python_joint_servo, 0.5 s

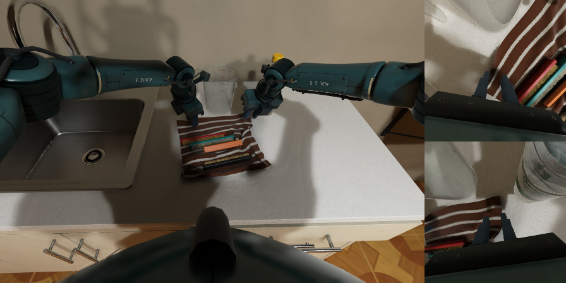R joints 89 24 -111 67 -90 49 34, 638 -130 951, 35 18 -92, 22 -97 -10, 25. L joints 90 11 -113 59 -86 58 -7, 621 69 944, 24 -7 -97, -81 -57 -16, 26. Torso joints 477. Base. Head 0 48. Camera 108 0 1403, 67 0 -74, 0 -100 0
right.servo_j([1.556, 0.425, -1.930, 1.171, -1.568, 0.847, 0.587])
right.gripper.move(0.025)
left.servo_j([1.565, 0.199, -1.968, 1.027, -1.507, 1.014, -0.119])
left.gripper.move(0.026)
torso.move(0.477)
base.move(0.000, 0.000, 0.000)
head.move(0.002, 0.838)

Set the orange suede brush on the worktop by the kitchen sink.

right.servo_j([1.656, 0.520, -1.923, 1.337, -1.544, 0.961, 0.613])
right.gripper.move(0.028)
left.servo_j([1.667, 0.289, -1.958, 1.223, -1.501, 1.083, -0.106])
left.gripper.move(0.031)
head.move(0.002, 0.836)
